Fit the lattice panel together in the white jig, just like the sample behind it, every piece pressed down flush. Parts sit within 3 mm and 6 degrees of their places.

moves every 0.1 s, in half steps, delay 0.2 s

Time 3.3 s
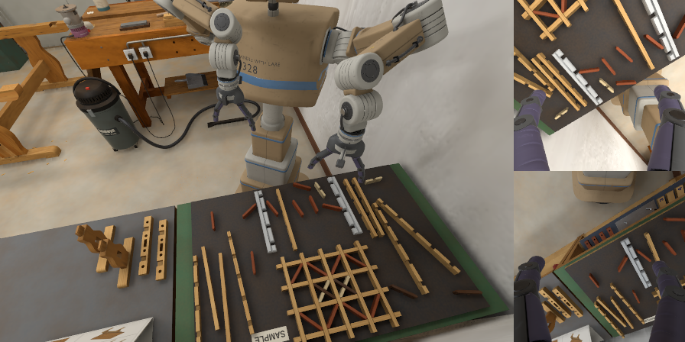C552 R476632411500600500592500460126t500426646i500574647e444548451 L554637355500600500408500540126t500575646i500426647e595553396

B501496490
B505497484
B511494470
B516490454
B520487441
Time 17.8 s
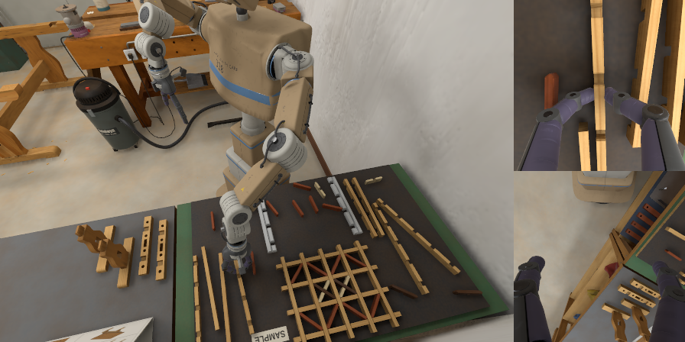C552 R422632429500600500565500424126t500426646i500574647e410548483 L480706305494596475405486472005t500511644i500489646e519607354

L502474504
L500460504
L504452504500498500500
L517452509502490500500e515468493
L537456515504478500500
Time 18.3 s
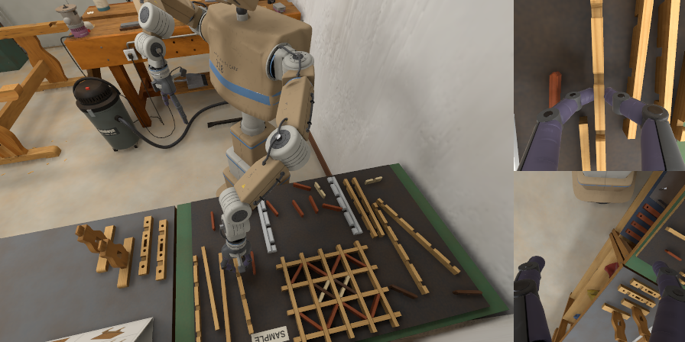C552 R422632429500600500565500424126t500426646i500574647e410548483 L480700305494596474405486471005t500511644i500489646e522603352

L568468525506460498500
L596482536508442497500
L613492547510432495500
L620496554510428495500
L622498556510428495500
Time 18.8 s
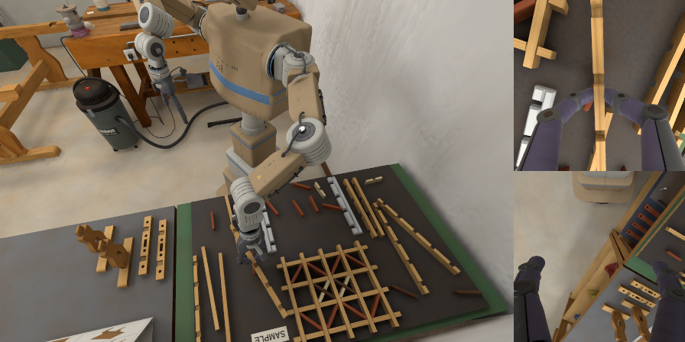C552 R422632429500600500565500424126t500426646i500574647e410548483 L500693312504598479424490436005t500511644i500489646e537597351

L618498557508428495500
L614498561509428493500
L609498563507426492500
L600504560507428492500
L586512555504434494500
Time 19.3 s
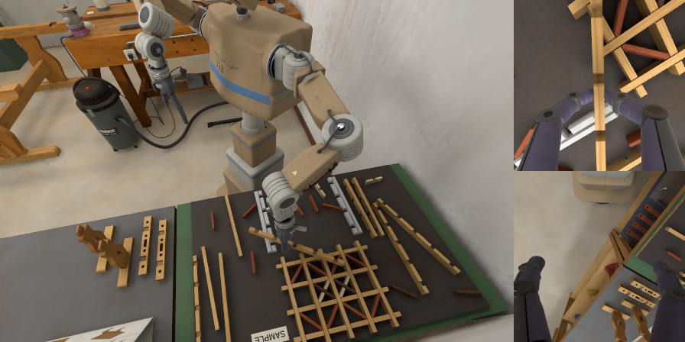C552 R422632429500600500565500424126t500426646i500574647e410548483 L528693325517598492473497404005t500511644i500489646e553598354

L559514541502450496500
L536512529502468496500
L515506515502486498500
L506500506
hold
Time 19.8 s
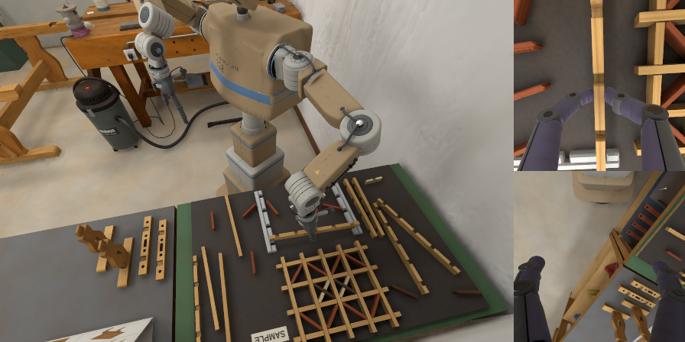C552 R422632429500600500565500424126t500426646i500574647e410548483 L545697336522597504519500402005t500511644i500489646e565599358

L502496502500500500500
hold
L500500502500498498500
L500504502500496496500t500475486i500540471
L500510502500498496500
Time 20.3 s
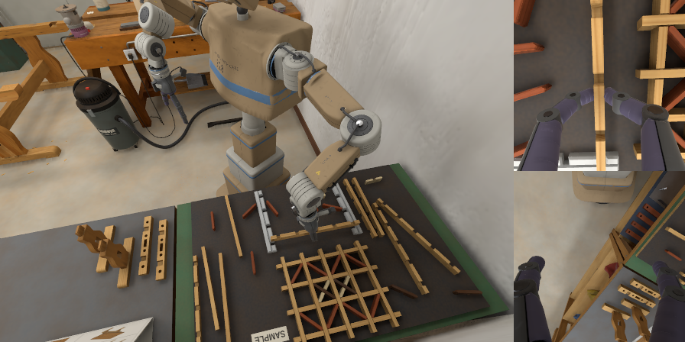C552 R422632429500600500565500424126t500426646i500574647e410548483 L546697336522597505520500402005t500511644i500489646e565599358

L500516504
L500520504e483504493
L500522502
L500518502
L500514504
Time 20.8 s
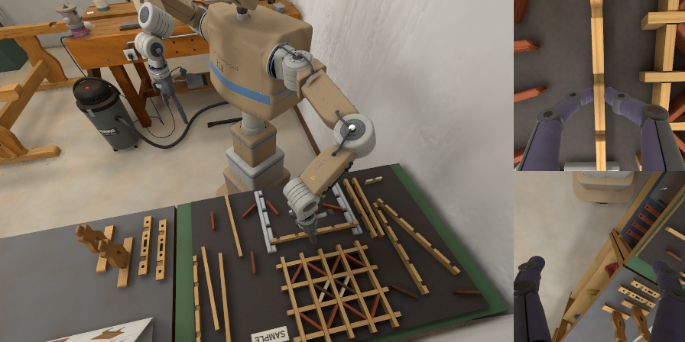C552 R422632429500600500565500424126t500426646i500574647e410548483 L546702335524597505521500402005t500511644i500489646e562600357

L496508504
L494508502
L494512502
L494516502
L498516502
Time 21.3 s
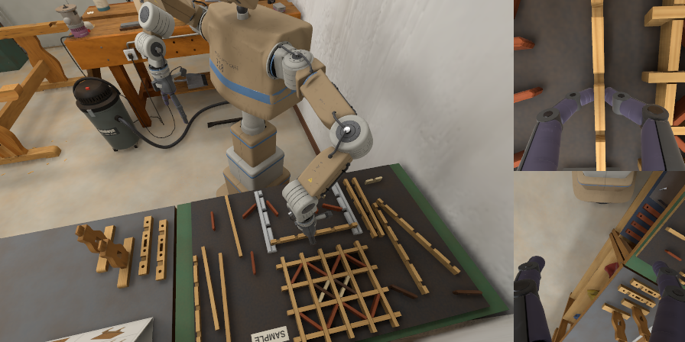C552 R422632429500600500565500424126t500426646i500574647e410548483 L545704336524597505521500402005t500511644i500490645e560601356

L498514502
hold
hold
hold
L500500502t500487494i500522489
L500496502500500500500t500501500i500501500
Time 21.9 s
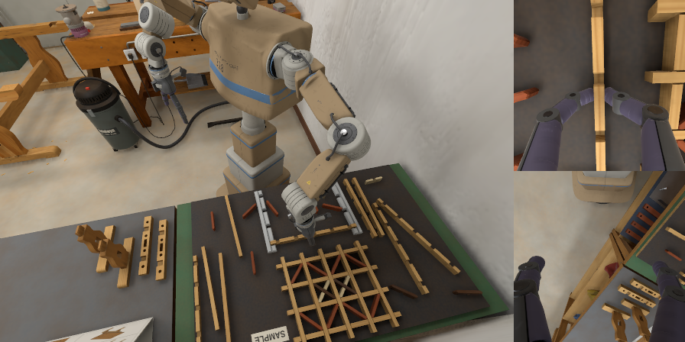C552 R422632429500600500565500424126t500426646i500574647e410548482 L545707335524597505521500402005t500511644i500489645e559602356

L500496502t500502500i500498500
L500494504t500504500i500497500
L500486504t500504500i500498499
L500476504
L502470504t500499500i500499500
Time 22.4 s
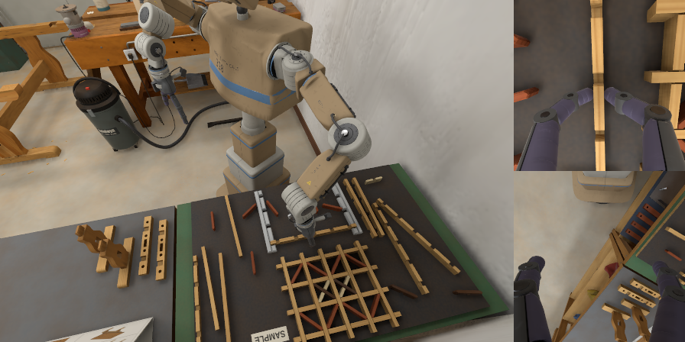C552 R422632429500600500565500424126t500426646i500574647e410548483 L545706335524597505521500402013t500515644i500486646e560602356

L502466504t500501501i500497501
L507462511500504502500t500502501i500496501
L519462520502508504500t500503502
L535472537501516508500t500503501
L550486552501524512500
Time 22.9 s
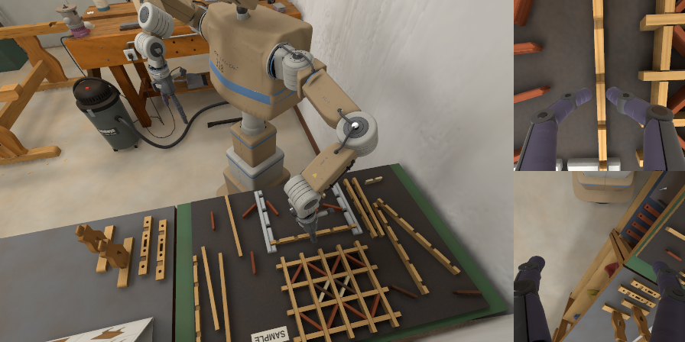C552 R422632429500600500565500424126t500426646i500574647e410548483 L546699337523597505519500402018t500517645i500483646e564599357

L559494561503528514500
L563496565503528516500e585486573
L567496567501530516500e588486585
L565498567499530516500e579486592
L561506563499528516500e561486587
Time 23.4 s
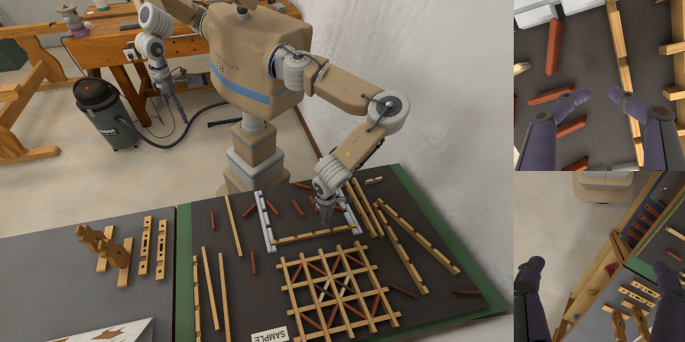C552 R422632429500600500565500424126t500426646i500574647e410548483 L562696352511599502493503400021t500519646i500481646e589594376

L554518556499526514500e544488574
L543520541499522510500
L526514524498514506500
L511506513
L502500506
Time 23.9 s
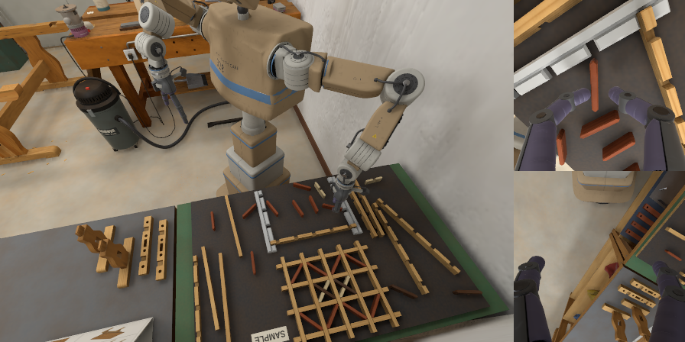C552 R422632429500600500565500424126t500426646i500574647e410548483 L574700363501600500473500404021t500519646i500481646e599591392

hold
hold
L502518504502500502500t500495500i500505500
L502534504
L500526502t500495500
L502508502t500495500i500505500
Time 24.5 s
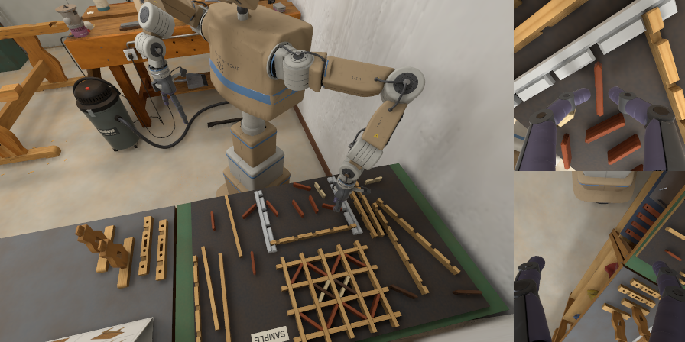C552 R422632429500600500565500424126t500426646i500574647e410548483 L575702365500600500472500404020t500518646i500482646e600592393

Lt500495500i500505500
Lt500495500i500505500
Lt500495498i500508497
L500494502t500484492i500524487
L500488502t500475484i500537475
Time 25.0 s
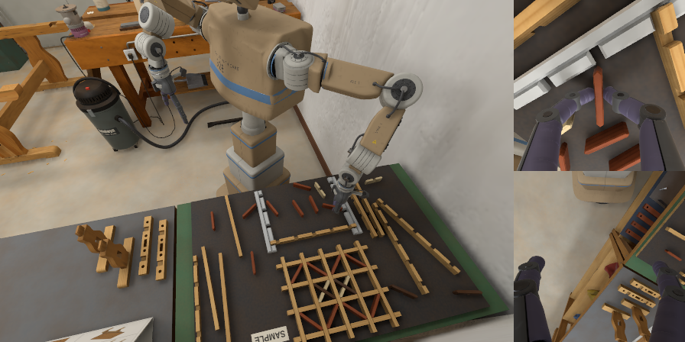C552 R422632429500600500565500424126t500426646i500574647e410548483 L575706365500600500472500404007t500511647i500488647e599593391

L500476504t500472482i500540471
L500464504i500540472
L498456502t500473484e507490517
L488456495
L471460488500498500500
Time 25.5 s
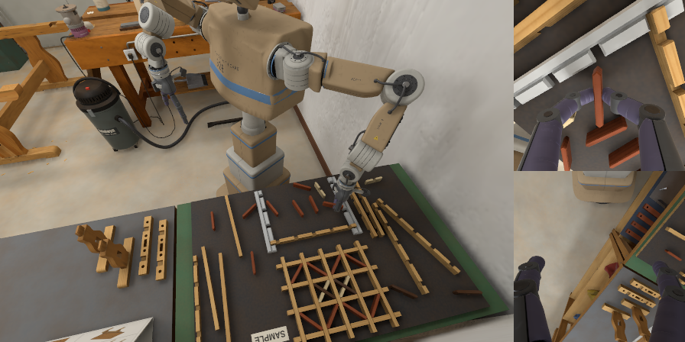C552 R422632429500600500565500424126t500426646i500574647e410548483 L575701365500600500472500404003t500509645i500489646e600591394

L441476479500494500500
L412490471500492500500
L392496471500492500500
L381496477500492500500
L375496486502490500500
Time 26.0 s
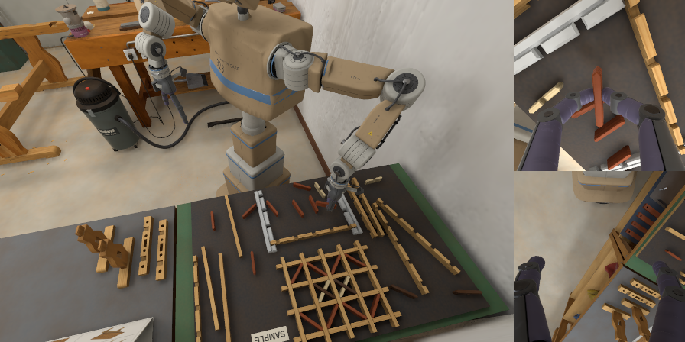C552 R422632429500600500565500424126t500426646i500574647e410548483 L563695360500600500475500403003t500509645i500489646e597591387

L374496494502490500500
L375496504500490500500
L375496514500490500500
L378496524500490500500e385514437
L383496533500490500500e382508449
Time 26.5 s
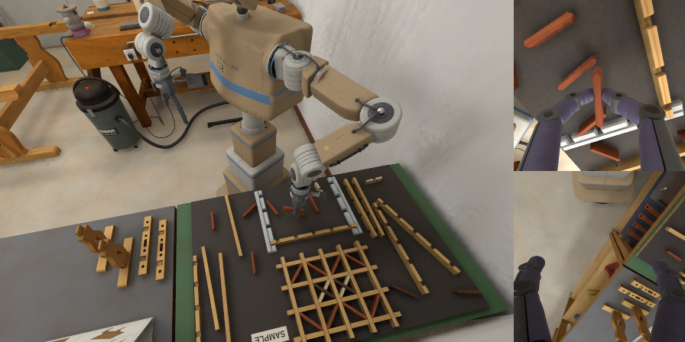C552 R422632429500600500565500424126t500426646i500574647e410548483 L527694357500600501484501401003t500509645i500489646e570598360

L382496543500490502500e375508460
L386498551500492502500
L395502556500492502500
L409508557500490500500
L434512547
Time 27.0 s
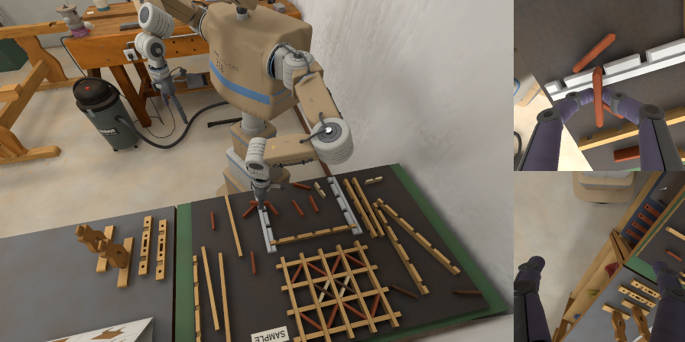C552 R422632429500600500565500424126t500426646i500574647e410548483 L496695367500600500492500400003t500509645i500489646e538600351

L461516531500496500500
L483522517
L497528508
L500530502500500502500
L502528502
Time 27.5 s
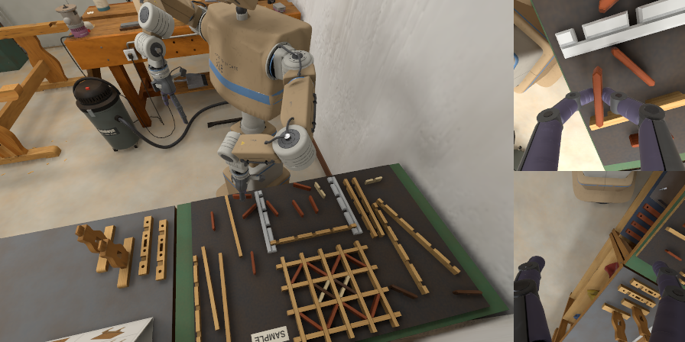C552 R422632429500600500565500424126t500426646i500574647e410548483 L484699375500600500497500400003t500509645i500489646e525605352

L500520502
L500512502
L500504502
L502500502
Lt500474484i500541471
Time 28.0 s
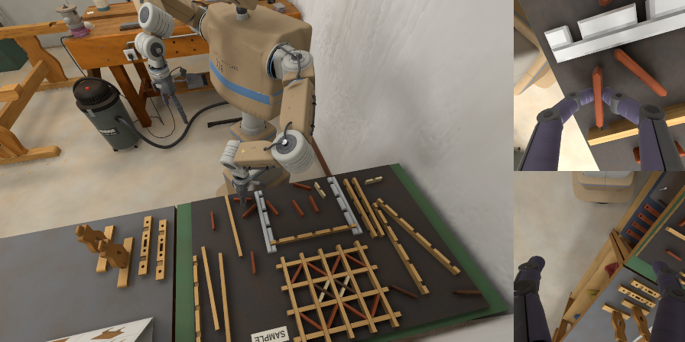C552 R422632429500600500565500424126t500426646i500574647e410548483 L484706375500600500497500400003t500509645i500489646e524609353

hold
Lt500480489i500533480
Lt500493497i500512495
Lt500501500i500499500
Lt500503500i500497500
Lt500504500i500495500
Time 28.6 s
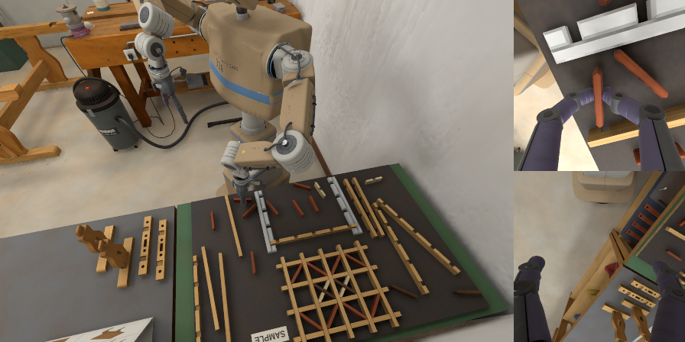C552 R422632429500600500565500424126t500426646i500574647e410548483 L484707375500600500497500400005t500510645i500489646e524609353

Lt500508500i500493500
hold
Li500497500
hold
hold
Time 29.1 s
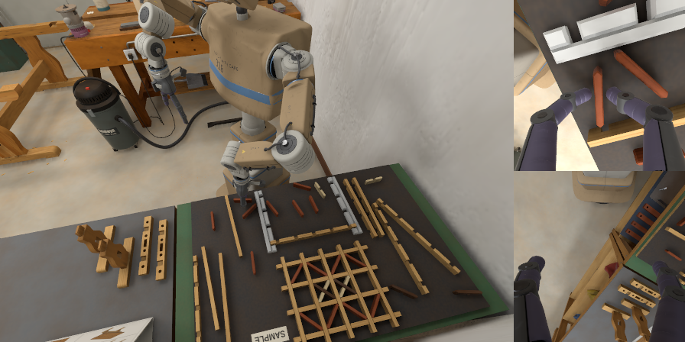C552 R422632429500600500565500424126t500426646i500574647e410548483 L484706375500600500497500400019t500518645i500482646e524609353

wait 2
L500494504
L500486504
L500476502
L502470502
L504466502500502500500
L514464499500514500500
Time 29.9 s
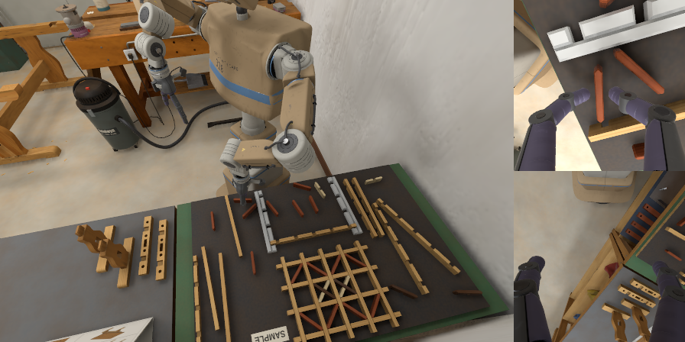C552 R422632429500600500565500424126t500426646i500574647e410548483 L484703375499600500497500400022t500519645i500481646e525607353

L531462490500530500500
L564474479500558500500
L591492469498580498500e592478499
L603508464498592498500e604484508
L599518466500592500500e599492518
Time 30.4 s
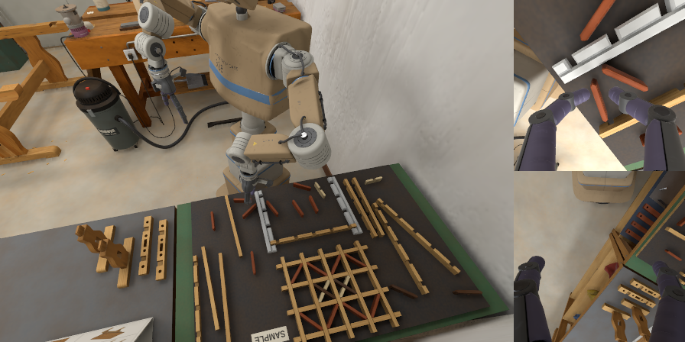C552 R422632429500600500565500424126t500426646i500574647e410548483 L496696370500600500459500409022t500519645i500481646e539601351

L576520476500570500500
L547514486498546500500
L521506494498524500500
hold
hold
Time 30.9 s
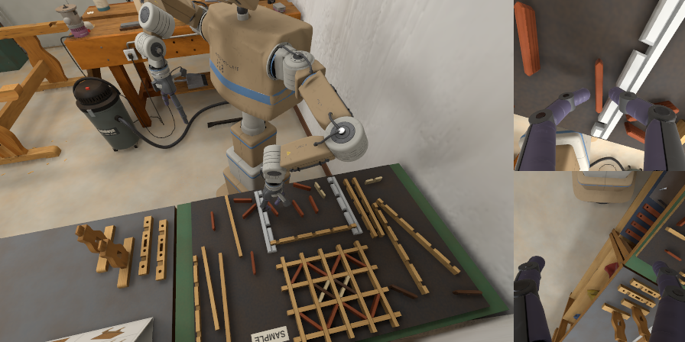C552 R422632429500600500565500424126t500426646i500574647e410548483 L513701364500600500418500443022t500519645i500481646e556600355

hold
L502516502t500496500i500504500
L502534502500502500500
L500526502i500504500
Lt500497500i500505500
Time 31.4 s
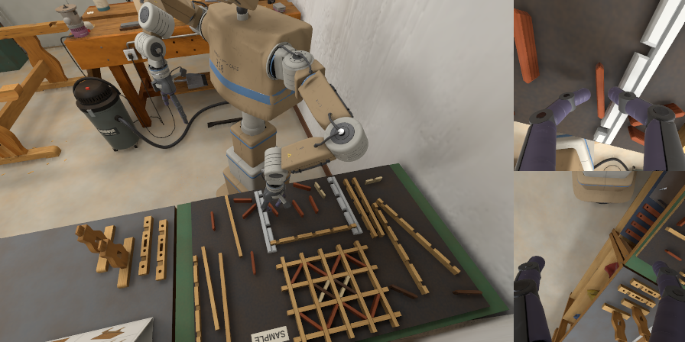C552 R422632429500600500565500424126t500426646i500574647e410548483 L514705363500600500417500445017t500517645i500483646e556602355

Lt500497500
Lt500497501i500505500
Lt500497501i500505500
L500494502t500496500i500505500
L500486502t500490495i500515493
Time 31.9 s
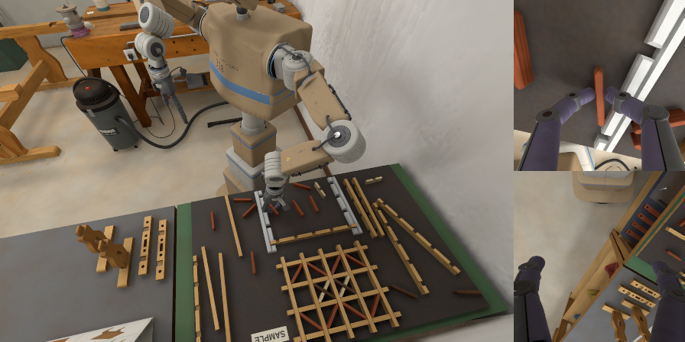C552 R422632429500600500565500424126t500426646i500574647e410548483 L514706363500600500416500445008t500513646i500488647e555603355

L500478502t500479488i500530481
L500464502t500472482i500540470
L500456502500498498500i500539472
L496456498500486498500i500540472
L491460487500472500500t500473484
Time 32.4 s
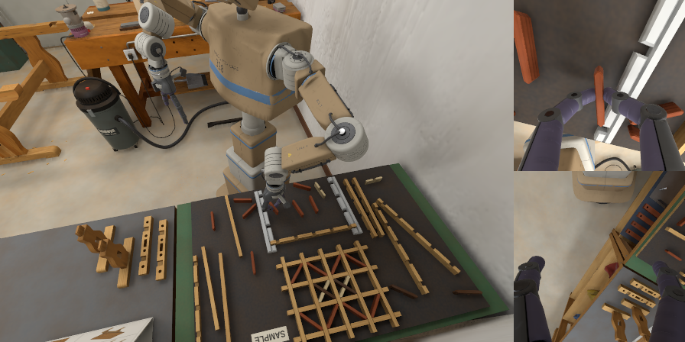C552 R422632429500600500565500424126t500426646i500574647e410548483 L514700363500600500417500445003t500510645i500491646e557600355

L484474473500450500500
L477488460500428500500
L472496452500416498500
L468498447500414498500
L466498445498412500500e461498489
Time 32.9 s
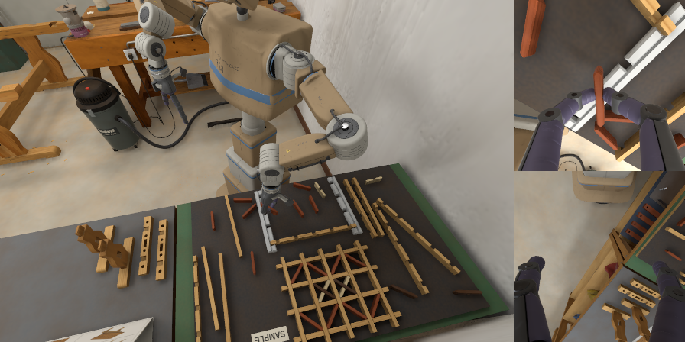C552 R422632429500600500565500424126t500426646i500574647e410548483 L509695355500600501455501411003t500510645i500491646e555598354

L468496445498412500500
L468496445498410500500
L468498447498412500500
L470504449498412500500
L474508454498418500500
